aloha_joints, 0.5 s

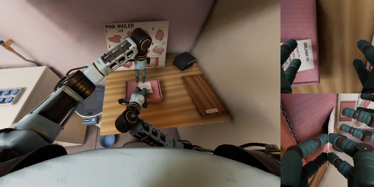R joints 4 -1 -64 117 -62 -99 52, 405 -15 960, 85 -29 -44, 47 1 88, 0, tips 18 -4 130, 19 7 130, -19 6 131, -19 -5 131. L joints 69 5 -61 73 54 -105 -121, 535 1 974, 11 2 -99, 99 5 12, 92, tips 18 54 131, 19 -54 131, -19 -54 131, -19 54 131. Torso joints 717. Base. Head 0 58. Camera 123 -1 1402, 53 0 -85, 0 -100 0
[1.196, 0.084, -1.069, 1.278, 0.940, -1.826, -2.108, 0.82, 0.018, 0.054, 0.131, 0.019, -0.054, 0.131, -0.019, -0.054, 0.131, -0.019, 0.054, 0.131, 0.064, -0.025, -1.122, 2.038, -1.075, -1.720, 0.901, 0.00, 0.018, -0.004, 0.130, 0.019, 0.007, 0.130, -0.019, 0.006, 0.131, -0.019, -0.005, 0.131, 0.717, 0.000, 0.000, 0.000, 0.000, 1.012]

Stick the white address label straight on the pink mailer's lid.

[1.180, 0.007, -1.119, 1.140, 0.900, -1.716, -2.132, 0.82, 0.019, 0.054, 0.132, 0.019, -0.054, 0.131, -0.019, -0.054, 0.131, -0.019, 0.054, 0.131, 0.068, -0.035, -1.117, 2.028, -1.075, -1.723, 0.902, 0.00, 0.017, 0.006, 0.125, 0.020, -0.010, 0.120, -0.018, -0.013, 0.121, -0.018, 0.014, 0.120, 0.717, 0.000, 0.000, 0.000, 0.000, 1.012]
